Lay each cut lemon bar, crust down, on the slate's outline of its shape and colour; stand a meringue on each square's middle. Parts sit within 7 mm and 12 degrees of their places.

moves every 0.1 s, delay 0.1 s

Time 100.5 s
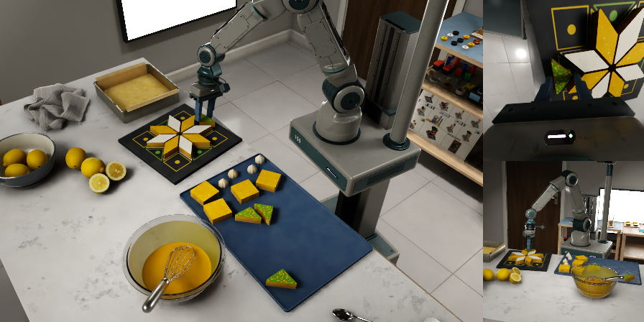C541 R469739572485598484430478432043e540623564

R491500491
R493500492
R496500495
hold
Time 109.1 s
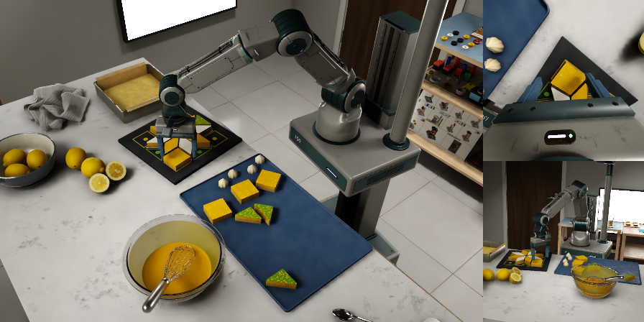C541 R455734518500600499400500507087e534638530

R529498460500519499500
R529499459500519499500e523499480
R529499459500519500500e524500479
R530499459500519500500
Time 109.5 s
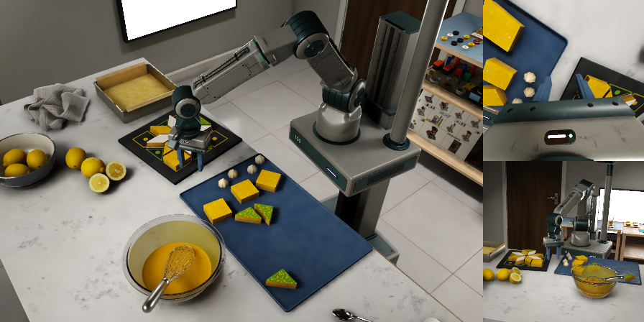C541 R466733501500600500406500533048e543636523

R530499459500519500500
R529500460500519500500
R529500459500519500500
R529500459500519499500
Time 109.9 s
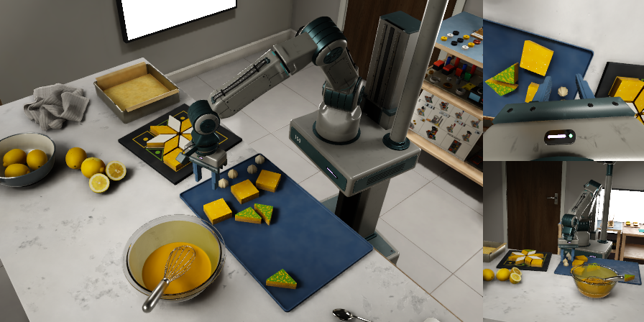C541 R479732484500600500418500557048e552636516

R529500459499519499500e521508481
R529500459499519500500
R530499459500519500500
R529500460500520500500
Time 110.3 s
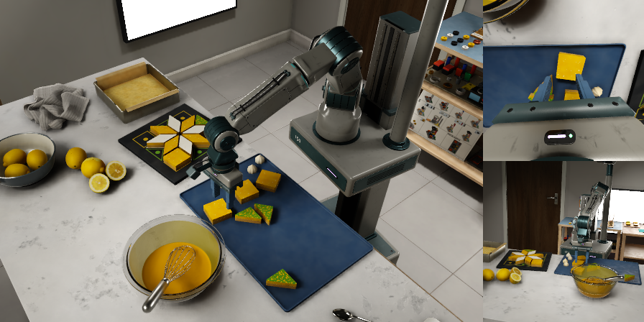C541 R491732467500600500437500577048e561639508

R529500460500520500500
R530500459500519500500
R529500459499519500500
R529501459499519500500e518517482
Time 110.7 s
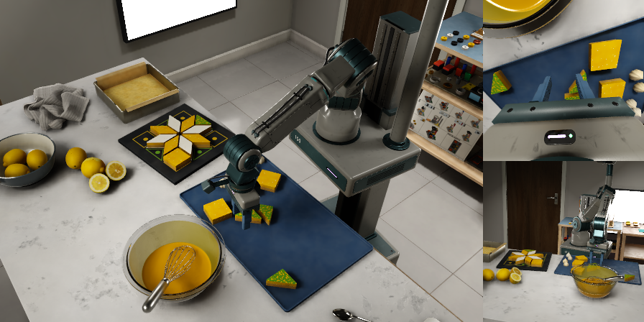C541 R504732450500600500461500592048e569644501

R529503460500519500500e517520481
R530505459500519500500e515522481
R529507459499519500500e512522482
R528508461499519500500e510523483
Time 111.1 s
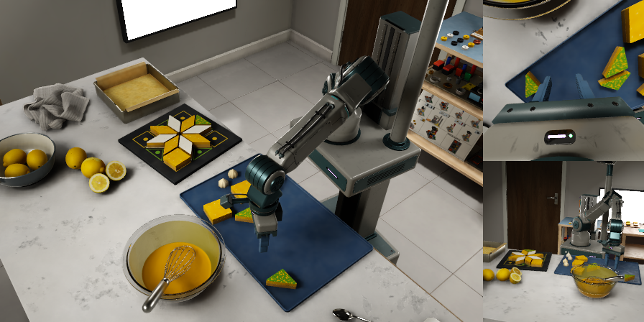C541 R516733433500600500487499599048e576652494

R526508463499517500500e507523484
R520506472500513499500e504519489
R512503482500509499500e501514492
R505501492
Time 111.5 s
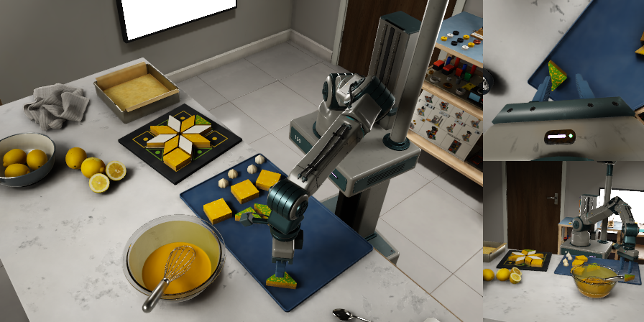C541 R527737419500600500511500599048e579661487

R502501498499501500500
hold
hold
hold
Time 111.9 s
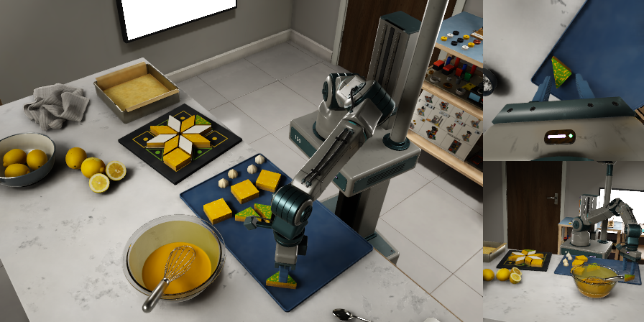C541 R528737417500600500515500599048e579662487

hold
R499510500
R499520499
R499520499
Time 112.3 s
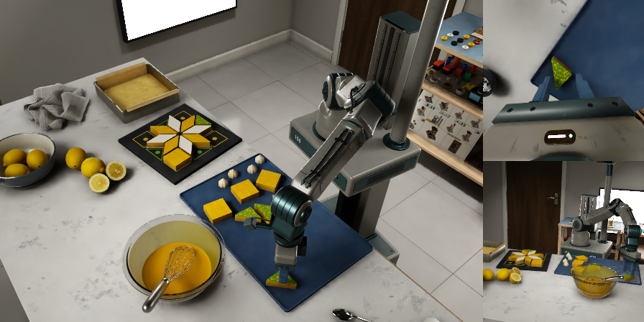C541 R528740417500600500515500599048e579663486

R499512500
R499505500
R500502500
hold
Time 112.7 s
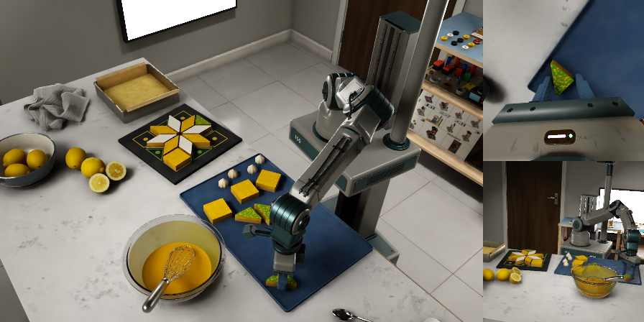C541 R528744416500600500515500599048e579665485

R500499501500500500486
hold
hold
R500500500
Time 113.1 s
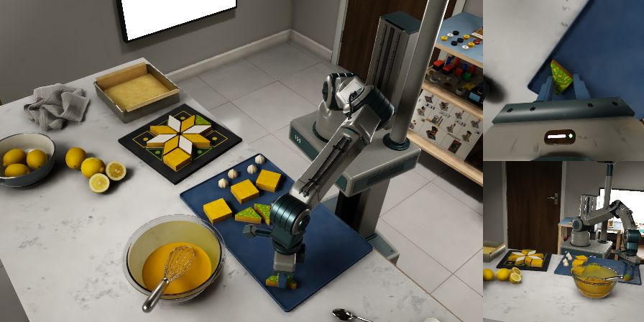C541 R528744416500600500515500599037e579665485

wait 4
R500490500
R500481502
R496474508500498500500
R492475516500496500500
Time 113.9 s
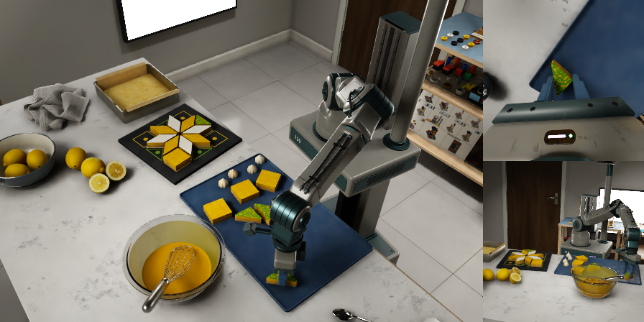C541 R528740416500600500515500599035e579664486

R485479530500493500500
R480486543500490500500e502471519
R476491551500489500500
R474494553501488500500
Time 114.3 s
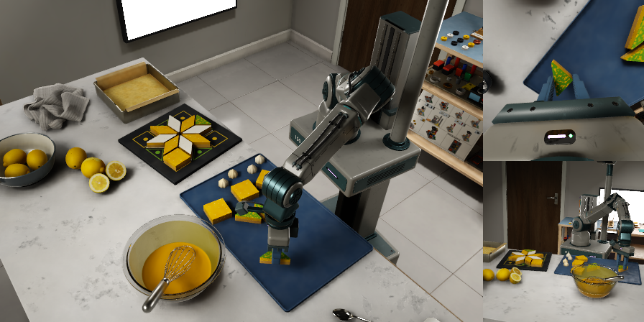C541 R522732428500600500505500600035e579653492

R474496554501488500500
R474497555500487500500
R474498554500487500500e490478522
R474499554501488501500
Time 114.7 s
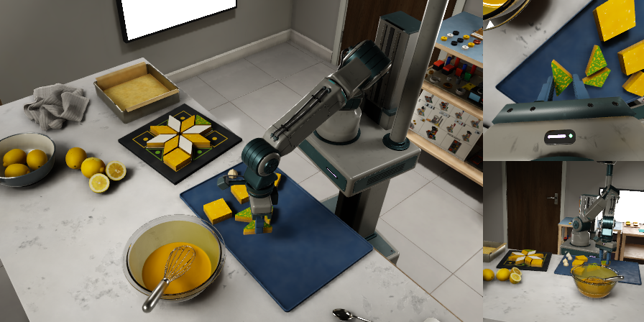C541 R512731450500600499487501599035e576642502

R474500553501488500500
R474499554500488500500
R474499555500488500500
R475499554501488500500e485488521
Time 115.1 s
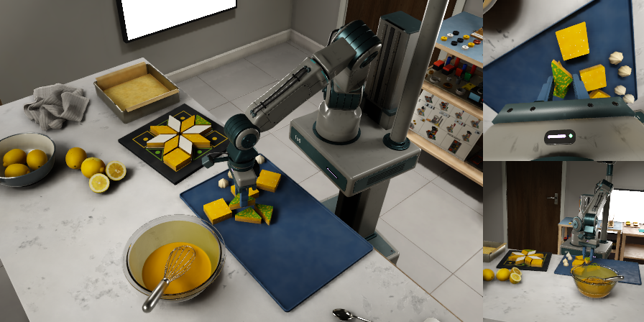C541 R501730472500600499470501595035e570634511

R475499553501487500500e484491519
R474499554500487500500e483492519
R474500555500488500500
R474502554500488500500
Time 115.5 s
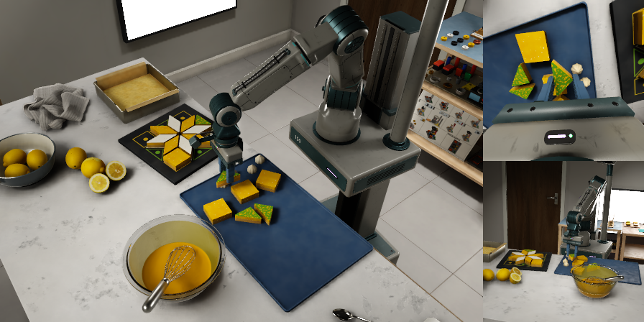C541 R490730494500600500453501588035e563630520

R474504553501488500500
R474505554501488501500
R475506552500488501500
R477506548500488500500e478502513
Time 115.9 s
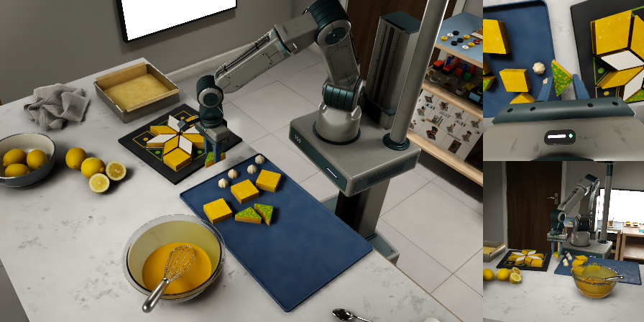C541 R479732517500600500439500579035e554628528

R483505536500491500500e483504508
R489503523501495500500
R495501511
R498500504500499500500
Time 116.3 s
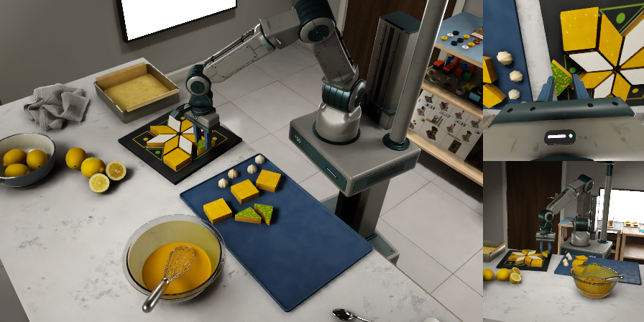C541 R471734532500600500429500570035e546629532

hold
hold
hold
hold
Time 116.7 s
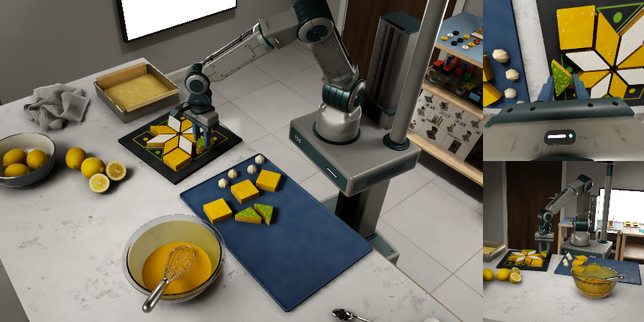C541 R471734533500600500428500570035e546629533

R500512500500501500500
R500522501
R499522501500501500500
R500513500
